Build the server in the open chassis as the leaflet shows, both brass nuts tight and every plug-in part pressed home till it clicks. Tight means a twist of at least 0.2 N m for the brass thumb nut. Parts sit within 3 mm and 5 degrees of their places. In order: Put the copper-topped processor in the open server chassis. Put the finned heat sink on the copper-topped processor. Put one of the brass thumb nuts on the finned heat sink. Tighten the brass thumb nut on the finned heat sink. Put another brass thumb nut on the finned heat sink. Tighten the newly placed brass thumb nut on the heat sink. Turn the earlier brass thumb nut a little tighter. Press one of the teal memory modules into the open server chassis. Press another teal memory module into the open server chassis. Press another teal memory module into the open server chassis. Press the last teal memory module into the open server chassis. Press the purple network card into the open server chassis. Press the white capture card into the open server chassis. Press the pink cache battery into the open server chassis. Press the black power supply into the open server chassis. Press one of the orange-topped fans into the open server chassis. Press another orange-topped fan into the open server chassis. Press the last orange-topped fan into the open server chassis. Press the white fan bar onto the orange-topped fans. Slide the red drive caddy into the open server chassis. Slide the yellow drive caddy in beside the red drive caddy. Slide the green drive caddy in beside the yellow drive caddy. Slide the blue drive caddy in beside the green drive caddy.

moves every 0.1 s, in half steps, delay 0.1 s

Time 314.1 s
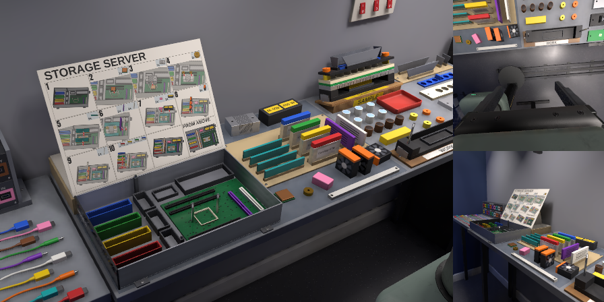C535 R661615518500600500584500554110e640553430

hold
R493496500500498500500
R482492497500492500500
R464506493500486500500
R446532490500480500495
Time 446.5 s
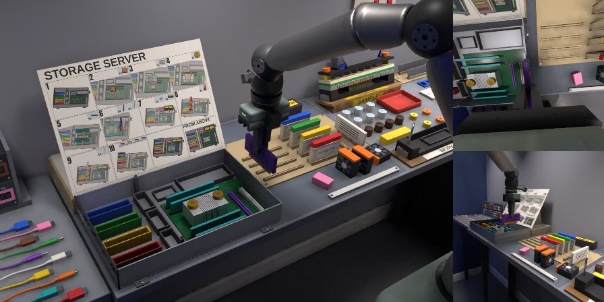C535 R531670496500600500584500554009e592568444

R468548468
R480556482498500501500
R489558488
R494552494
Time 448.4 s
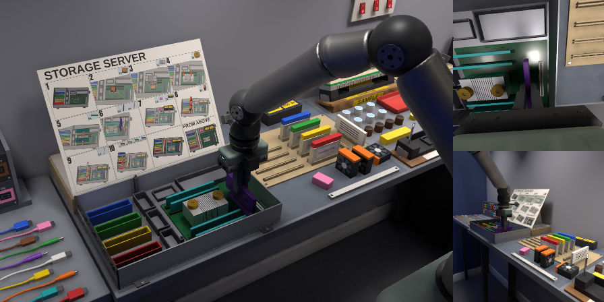C535 R522691487500600500584500554009e580577445

R500512500
R502514499
R502518499
R502526499
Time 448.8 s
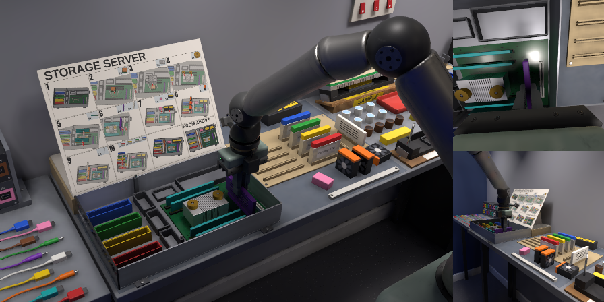C535 R522692487500600500584500554009e580578446

R502532499
R502538499
hold
hold
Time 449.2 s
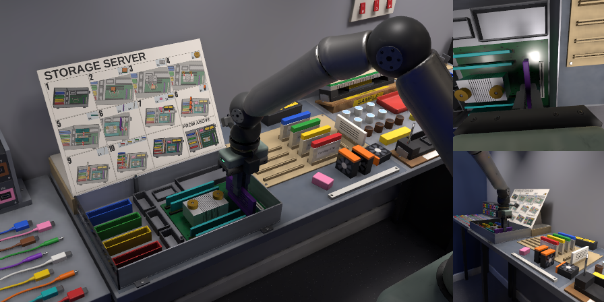C535 R522693487500600500584500554009e579578446

hold
R502522499
R500508500
R500502500
R500498500500500500513
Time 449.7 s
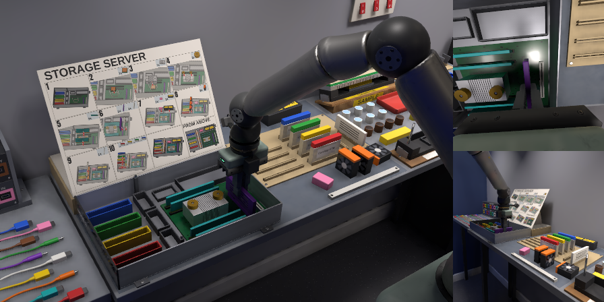C535 R522693487500600500584500554009e580578446

hold
hold
hold
hold
hold
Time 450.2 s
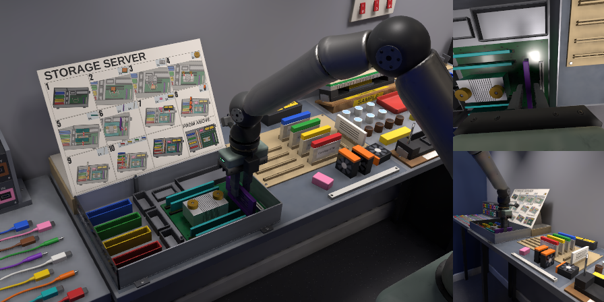C535 R522692487500600500584500554022e580577446

R500480500
R502458503
R515444514
R530444529
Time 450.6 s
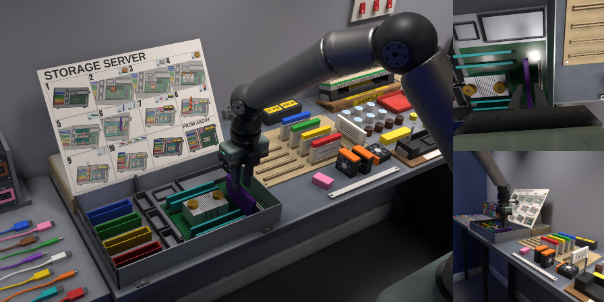C535 R523686488500600500584500554022e582575445

R550460547
R564480562
R571494570
R573500571500500500503
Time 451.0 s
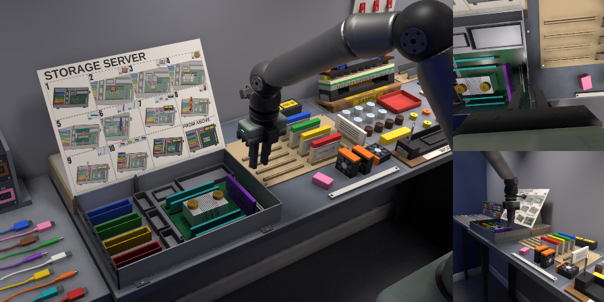C535 R535679499500600500584500554022e590571447

R573502571
R573502571
R573502571
R573502571
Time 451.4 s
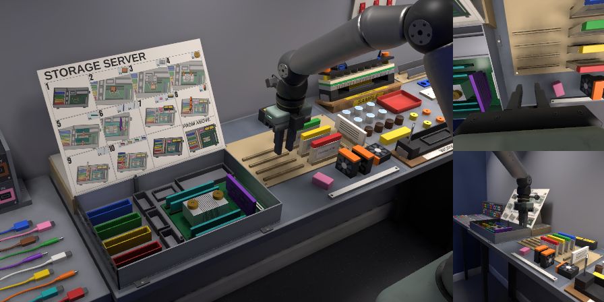C535 R551679515500600500584500554025e596570454

R573502571
R572500569500500500503
R571500570
R573502571
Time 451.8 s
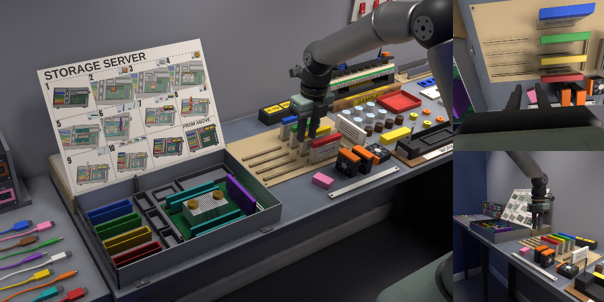C535 R568679531499600500584501554028e602572462

R573502571
R572500569
R572502569
R572502572502500499503
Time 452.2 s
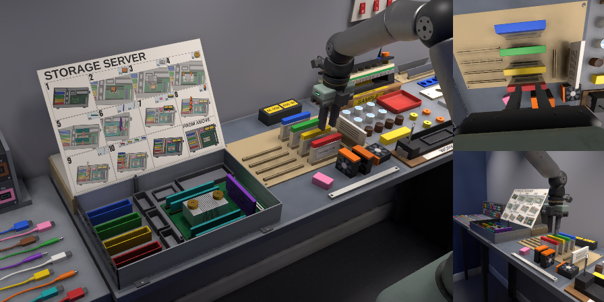C535 R584679547500600499584501554028e608576471

R573502571
R571502567
R562508559500500500500e518534538
R549518548
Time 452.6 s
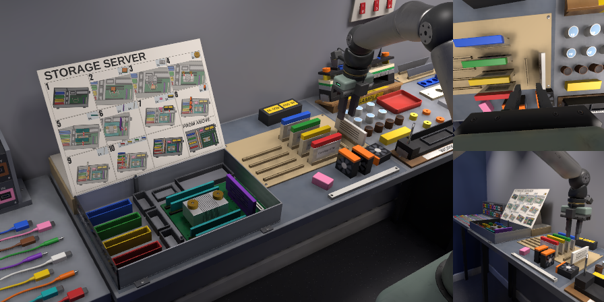C535 R600680562500600500584500554031e614582480

R529528530
R511532512
R502520503
hold
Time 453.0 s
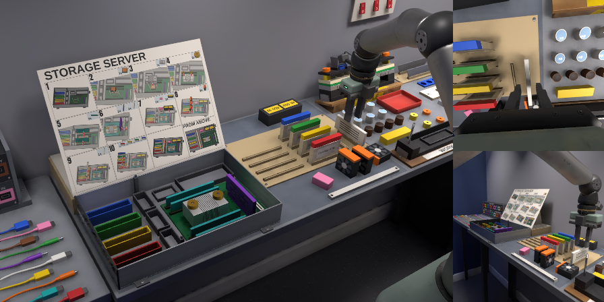C535 R606686567500600500584500554031e616588486

hold
hold
hold
R499518498
R499534498
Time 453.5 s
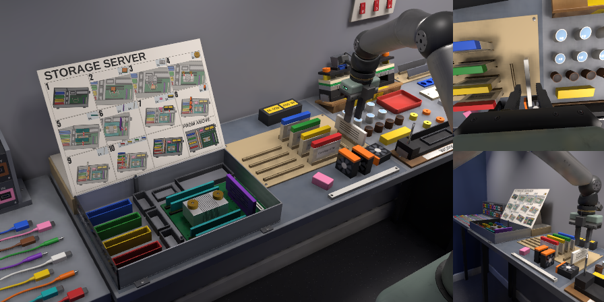C535 R606686568500600500584500554031e616588487

R500536500
R502528499
R500516500
hold
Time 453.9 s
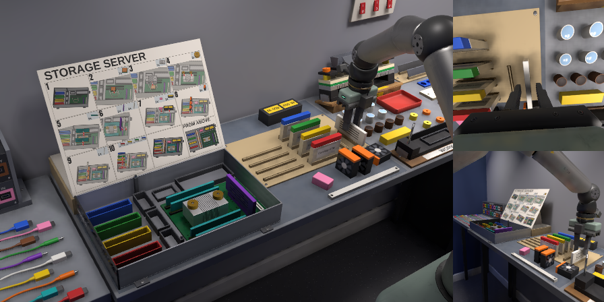C535 R606693567500600500584500554031e616591488

R500500500
R500500500500500500469
hold
hold
hold
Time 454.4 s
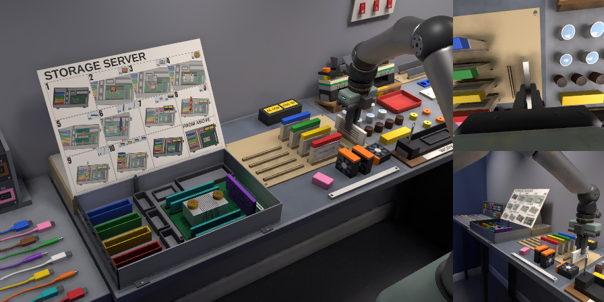C535 R606693567500600500584500554009e616591489

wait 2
R500478500
R499454498
R493432492
R485422483
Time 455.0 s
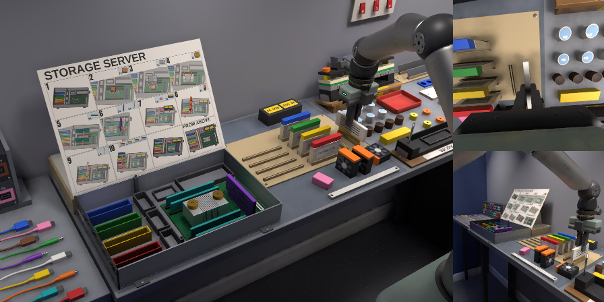C535 R606688567500600500584500554009e616589487

R467422466
R449436449
R435460436
R427484429
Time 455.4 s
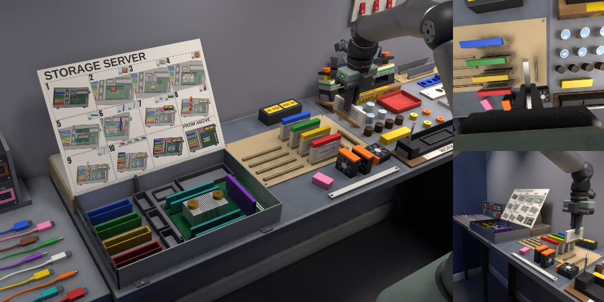C535 R598672560500600500584500554009e614579478

R425498426
R424502424
R424502424
R425502426
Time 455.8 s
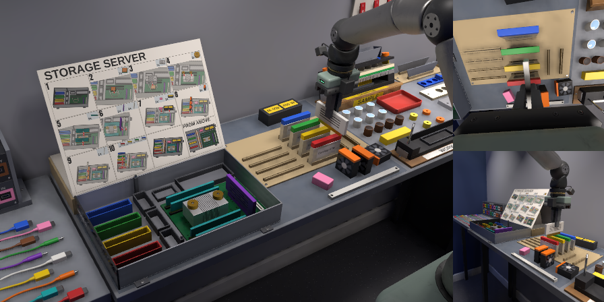C535 R582671543500600500584500554009e609572467

R426502425
R424504424
R424504424
R424504424
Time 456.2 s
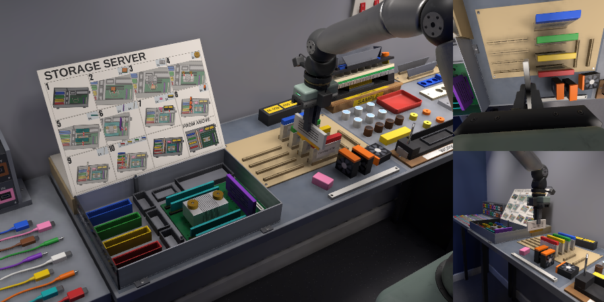C535 R565671527500600500584500554009e604569458

R424502424
R425502426
R425502426
R426506428
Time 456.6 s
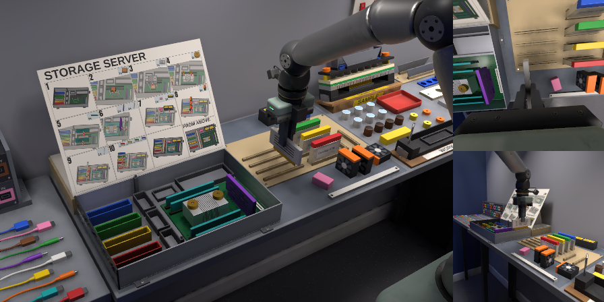C535 R548672509500600500584500554009e598568450

R434520434
R445534444
R462548462
R477556476
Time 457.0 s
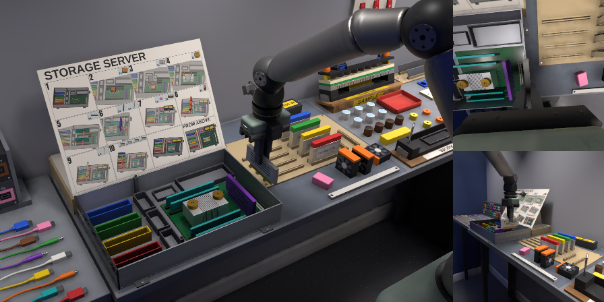C535 R533676495500600500584500554009e591569446

R490552490
R495542496
R500524500
hold
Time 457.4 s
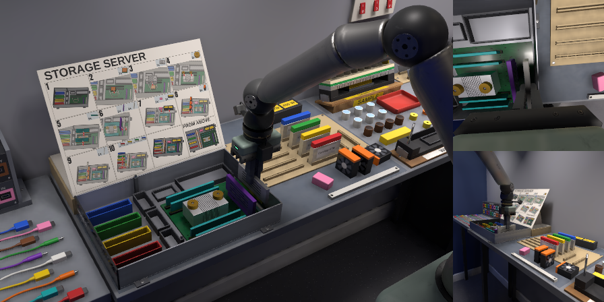C535 R530688492500600500584500554009e586574447

hold
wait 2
R500502500
R500506500
R500508500
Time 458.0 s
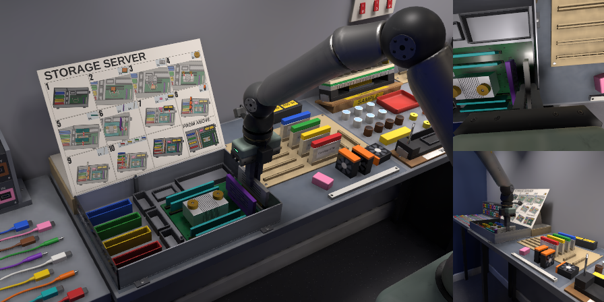C535 R530689492500600500584500554009e586574448

R500508500
R500508500
R500508500
R500508500
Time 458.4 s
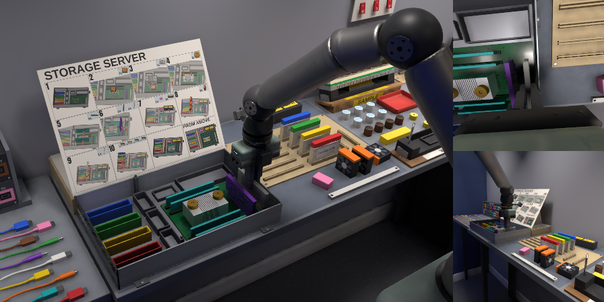C535 R530691492500600500584500554009e585575448

R500508500
R500510500
R500514500
R502520499
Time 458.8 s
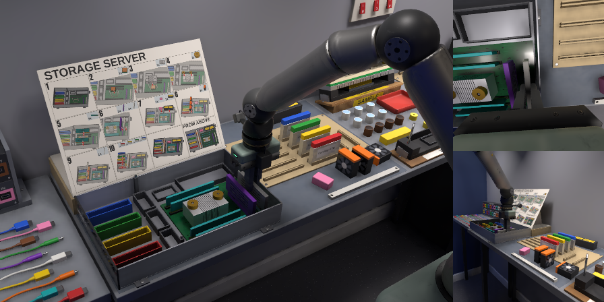C535 R530692492500600500584500554009e584576449

R502526499
R502530499
R502536499
hold
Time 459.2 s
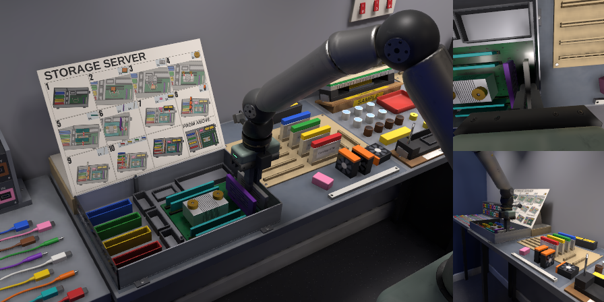C535 R529693492500600500584500554009e584576449

R503538498
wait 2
R502524499
R503510501
R501504502
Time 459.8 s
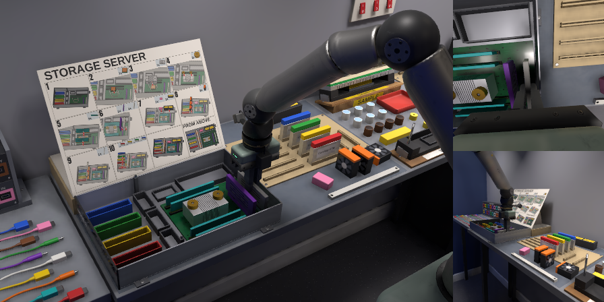C535 R529693492500600500584500554009e584576449

R501500502500500500510
R500498500500500500509
R500498500
hold
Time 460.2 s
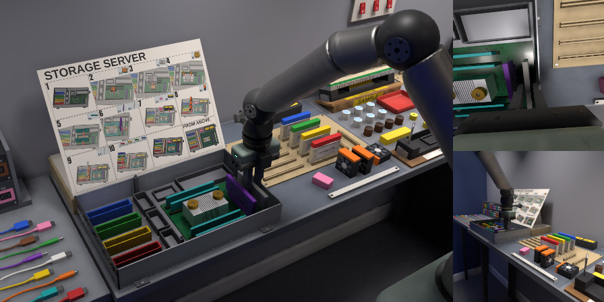C535 R530693492500600500584500554018e584576449

hold
hold
R500480500e505490488
R505458501500498500500
R527448510500494500500
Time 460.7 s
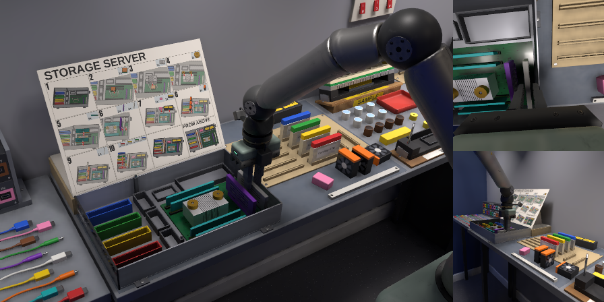C535 R530689492500600500584500554018e585575448

R551454524500492500505
R573482534500488500500
R588512539500484500507
R594526543500484500500
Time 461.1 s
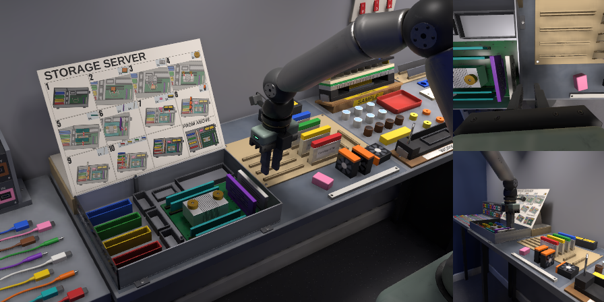C535 R542683497499600500580500561030e593569447

R594528543500484500507
R593528541500484500500
R590528540499484498508
R584526537499484498500
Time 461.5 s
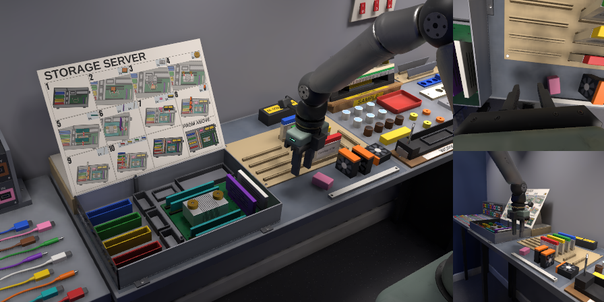C535 R564689507499600500571501570045e602567453

R572524532502488499505
R551524524502492499500
R529526513500494500500
R512518505
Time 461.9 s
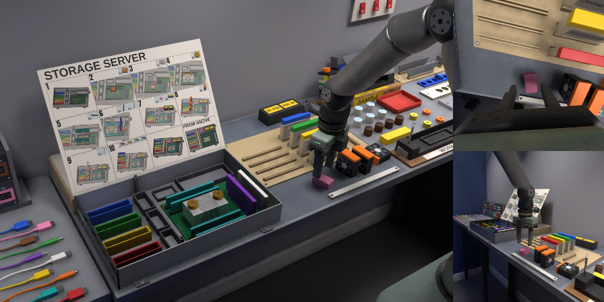C535 R577694513500600500565500576050e607568460

hold
hold
R499500503500500500503
hold
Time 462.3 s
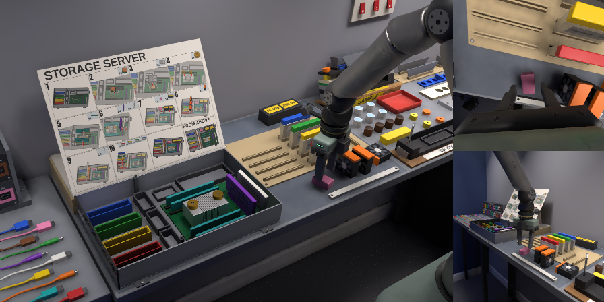C535 R578696513500600500564500577052e607569461

R500500500
hold
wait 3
R500514500
R499526498
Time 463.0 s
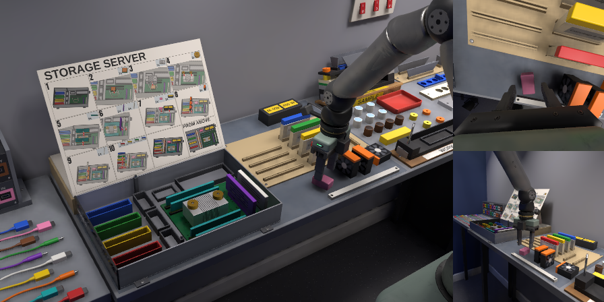C535 R578696514499600500564500577053e608569461

R499528498
R499522498
R500514500
hold
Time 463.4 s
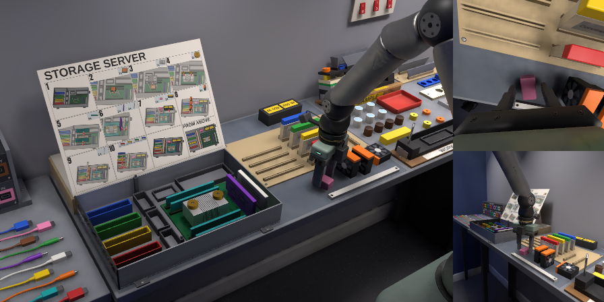C535 R578702513500600500564500577053e606572464

hold
R500500500500500500460
R500500500500500500460
R500500500500500500462
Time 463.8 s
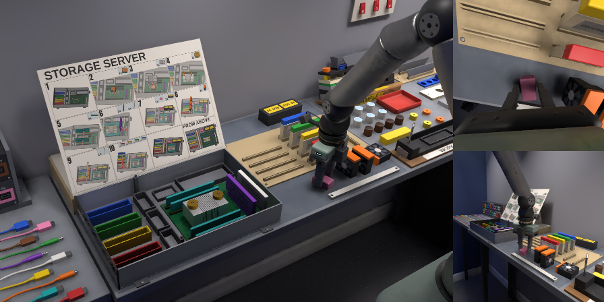C535 R578702513499600500564500577029e605572464

hold
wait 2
R500478500
R497456499
R487436498502496499500
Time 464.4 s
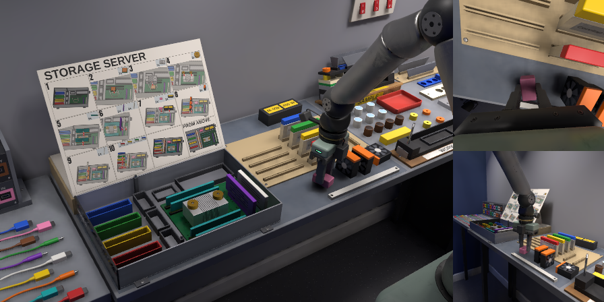C535 R578699513499600500564500577029e606571463

R475426496499490498500
R449430492499482498500
R426444488500474500500
R410466485500468500500
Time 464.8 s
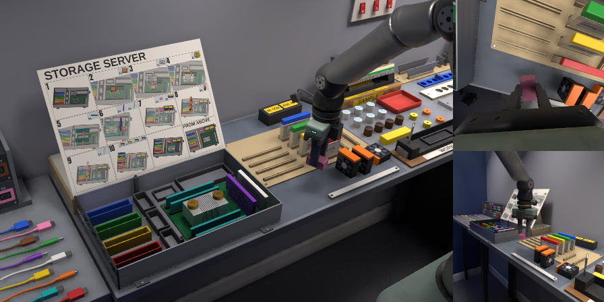C535 R569684512500600500556500583029e608566456

R402486483500466500500
R398498483500464500500
R398500483501464502500
R399500482499464503500
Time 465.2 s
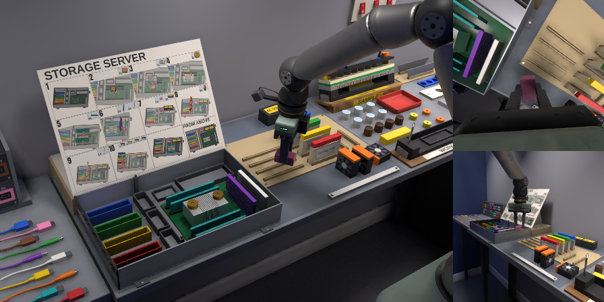C535 R547680508501600500531500595029e601569456

R399502482500464500500
R398502483500464500500
R398500483501464502500
R400500484501464502500
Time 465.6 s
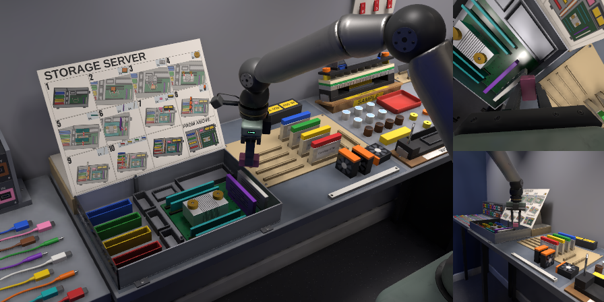C535 R525681504500600500504500600029e590577459

R399500482500464500500
R399502482500466500500
R399502482499466503500
R399502482499464503500
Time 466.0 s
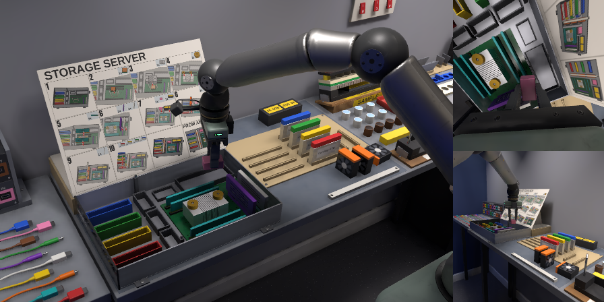C535 R502681500500600500476500597029e578588461

R400504484501464502500
R410518485501468502500
R427532489501474502500
R450546494501484502500
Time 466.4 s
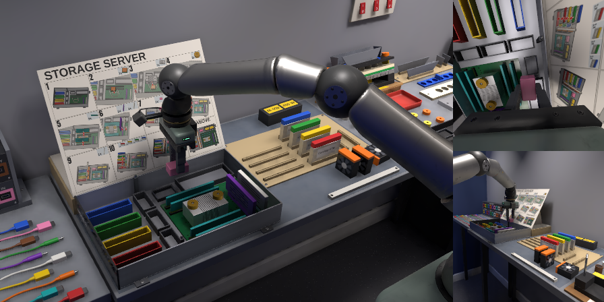C535 R481684496500600500452500588029e564607461

R469554495500490500500
R485550497
R496540500
R500520500
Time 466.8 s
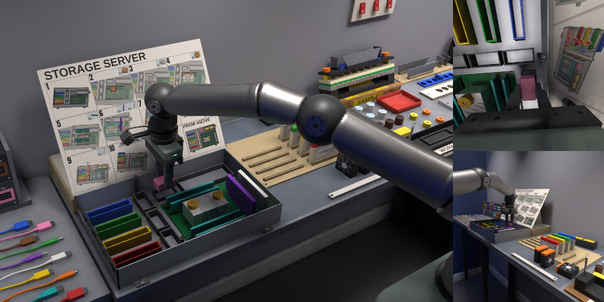C535 R475695496500600499446501584029e557622460

R500506500
hold
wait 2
R499502503
R499506503
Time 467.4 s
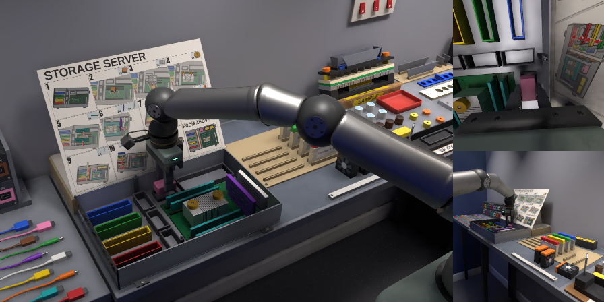C535 R475697496500600500446500584029e557623460

R500510500
R500508500
R500508500
R500508500
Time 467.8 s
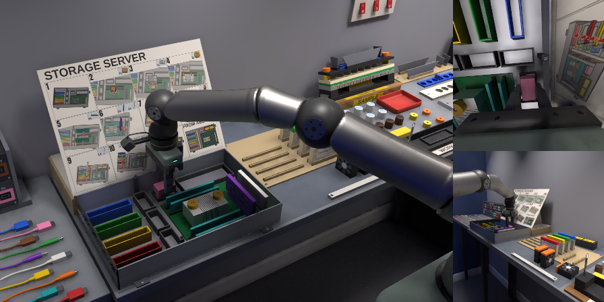C535 R475698496500600500446500584029e557624460

R500508500
R500508500
R500516500
R502524499
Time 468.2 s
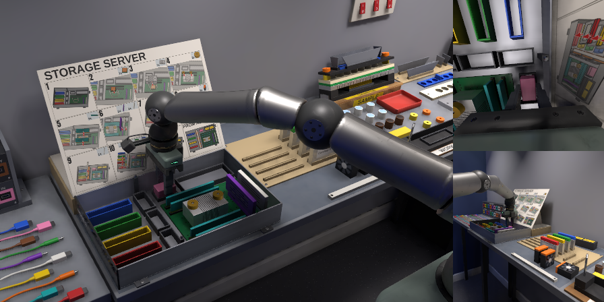C535 R475699496500600500446500584029e557625460

R502530499
R502536499
R503538498
R503544498
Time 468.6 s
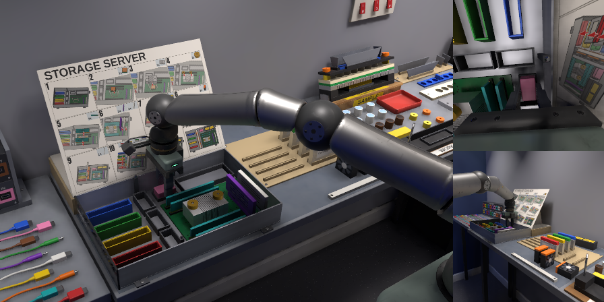C535 R475701496499600500446500584029e557626460

R503546498
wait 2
R502528499
R502512499
R502504499
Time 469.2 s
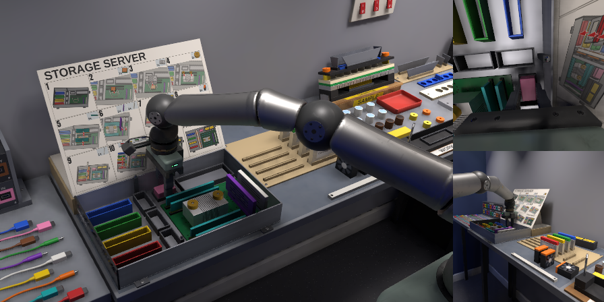C535 R475701496499600500446499584029e557626460

R502498496499500498510
R502496496499500498509
hold
hold
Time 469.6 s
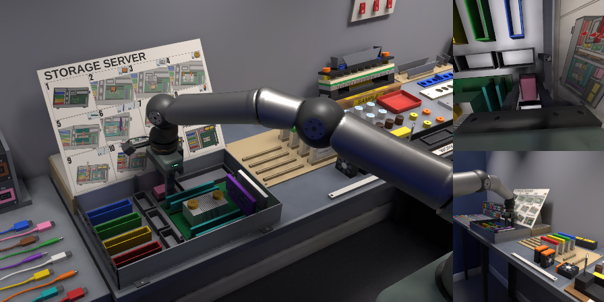C535 R475701495499600500446500584038e557624460

hold
hold
R500480500
R503458501
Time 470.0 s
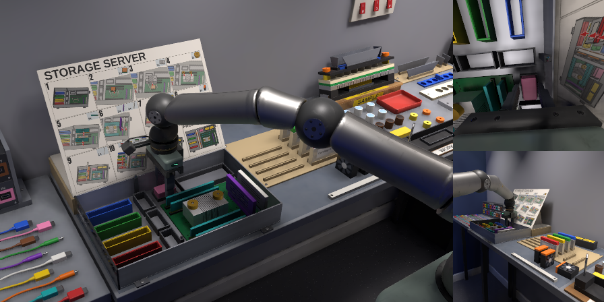C535 R476700495500600499446500584038e557624460

R510436506502500499500
R520426514
R540428525503500498500
R562438538507498496506
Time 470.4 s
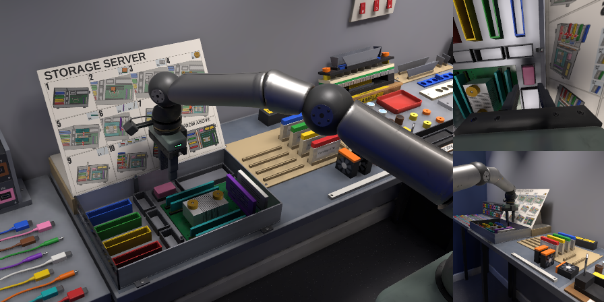C535 R479686497500600501446500584038e559617460

R576456548508498493500
R586478552508498493506
R588492555508498493500
R588494555509498492507
